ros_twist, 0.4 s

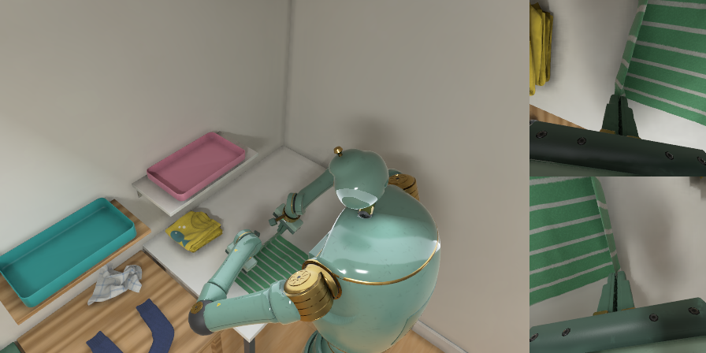R 434 -119 852, 31 0 -95, 95 -3 31, 2. L 444 127 853, 32 -3 -95, -95 3 -32, 2. Base. Camera -213 731 2106, 49 -56 -67, -75 -66 1

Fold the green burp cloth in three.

right_twist: {linear: {x: -0.041, y: 0.000, z: -0.021}, angular: {x: 0.00, y: -0.33, z: 0.03}}
right_gripper: {position: 0.000}
left_twist: {linear: {x: -0.042, y: 0.003, z: -0.021}, angular: {x: -0.02, y: -0.34, z: 0.00}}
left_gripper: {position: 0.000}
cmd_vel: {linear: {x: 0.000, y: 0.000}, angular: {z: 0.000}}
